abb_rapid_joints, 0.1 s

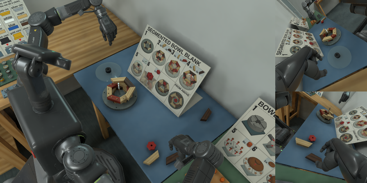R joints 88 82 -77 103 125 -80 -59, 381 -348 64, -10 2 -99, 18 98 0, 21, tips 14 22 124, 15 72 125, 6 44 74, -10 41 66, -21 39 60. L joints 119 61 -101 76 134 -90 -73, 486 342 163, 0 1 -100, 1 100 1, 22, tips 15 -21 124, 15 -73 125, 6 -44 74, -10 -40 66, -21 -39 59. Torso joints 216. Base. Camera 59 -531 931, 36 50 -79, 80 -59 -1
T_ROB_R: MoveAbsJ [87.9,82.3,-77.2,103.0,124.7,-79.7,-59.3], vmax, fine, tool0;
T_ROB_R: g_MoveTo 20.8;
T_ROB_R: Set_thumb [14.4,22.0,124.2];
T_ROB_R: Set_index [15.1,72.0,125.0];
T_ROB_R: Set_middle [6.2,43.5,74.1];
T_ROB_R: Set_ring [-10.1,40.5,65.9];
T_ROB_R: Set_little [-21.4,38.7,59.9];
T_ROB_L: MoveAbsJ [118.6,60.9,-101.2,75.6,133.5,-90.3,-72.7], vmax, fine, tool0;
T_ROB_L: g_MoveTo 21.7;
T_ROB_L: Set_thumb [15.1,-21.4,124.5];
T_ROB_L: Set_index [15.2,-72.6,125.3];
T_ROB_L: Set_middle [6.5,-43.6,74.1];
T_ROB_L: Set_ring [-9.8,-40.1,65.8];
T_ROB_L: Set_little [-21.4,-38.7,59.3];
Set_torso [215.6];
Set_base [0.0,0.0,0.0];

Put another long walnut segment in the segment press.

T_ROB_R: MoveAbsJ [86.3,82.5,-77.8,103.2,124.1,-78.0,-60.6], vmax, fine, tool0;
T_ROB_R: g_MoveTo 21.0;
T_ROB_R: Set_thumb [14.6,22.2,124.3];
T_ROB_R: Set_index [14.9,72.0,125.0];
T_ROB_R: Set_middle [6.1,43.5,74.2];
T_ROB_R: Set_little [-21.2,38.6,60.0];
T_ROB_L: g_MoveTo 21.3;
T_ROB_L: Set_thumb [15.3,-22.1,124.7];
T_ROB_L: Set_index [14.8,-71.7,125.3];
T_ROB_L: Set_middle [5.7,-43.7,73.7];
T_ROB_L: Set_ring [-9.8,-40.1,65.5];
T_ROB_L: Set_little [-21.0,-38.9,58.6];
